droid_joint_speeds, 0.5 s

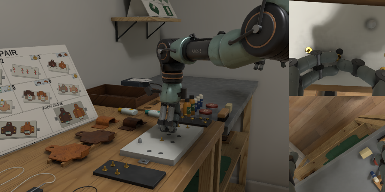R joints 25 0 83 0 -108 -90, 544 -237 179, 0 0 -100, 0 100 0, 126, tips 0 -75 146, 12 74 147, -12 74 147. L joints 5 10 81 10 -86 123, 444 307 29, 0 0 -100, 57 -82 0, 0, tips 0 8 129, 12 -7 130, -12 -5 130. Torso joints 917. Base. Camera -247 785 326, 85 -48 -22, -49 -87 0

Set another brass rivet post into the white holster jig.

[0.00, 0.00, 0.00, 0.00, 0.00, 0.00, 0.00, 0.000, 0.000, 0.000, 0.000, 0.000, 0.000, 0.000, 0.000, 0.000, 0.04, -0.01, -0.09, -0.01, 0.05, -0.01, 1.00, 0.000, 0.000, 0.000, 0.000, 0.000, 0.000, 0.000, 0.000, 0.000, 0.000, 0.000, 0.000, 0.000]
